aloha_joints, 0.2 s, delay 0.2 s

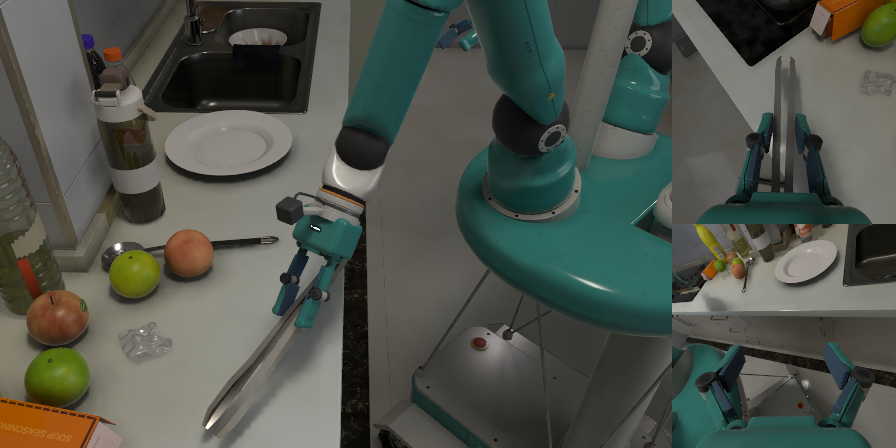R joints 8 17 135 70 42 57, 407 -67 195, 23 83 -51, 84 -43 -32, 96. L joints 71 4 141 50 -34 145, 111 615 117, -14 66 -74, 99 10 -10, 28. Torso joints 540. Camera -329 961 699, 57 -54 -62, -69 -73 0
[1.231, 0.069, 2.453, 0.876, -0.586, 2.537, 0.29, 0.133, 0.299, 2.360, 1.226, 0.727, 0.992, 1.00, 0.540]

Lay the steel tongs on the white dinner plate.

[1.226, 0.046, 2.443, 0.921, -0.570, 2.487, 0.29, 0.134, 0.298, 2.360, 1.225, 0.727, 0.991, 1.00, 0.540]
